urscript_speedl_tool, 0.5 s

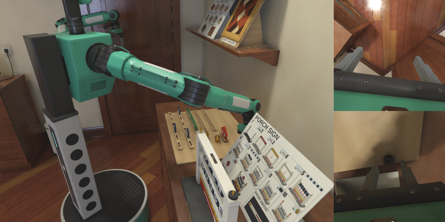R 379 663 893, 3 97 -26, 99 0 12, 46. L -377 271 1685, 0 100 0, -67 0 74, 110. Base. Camera 705, -2 44 90, 100 5 0

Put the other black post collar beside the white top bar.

speedl(in_tool([0.009, 0.000, 0.028, 0.00, 0.00, 0.00]), a=5) # right
rq_move(149) # right
speedl(in_tool([0.000, 0.000, 0.000, 0.00, 0.00, 0.00]), a=5) # left
rq_move(0) # left
set_base([0.000, 0.000, 0.000])
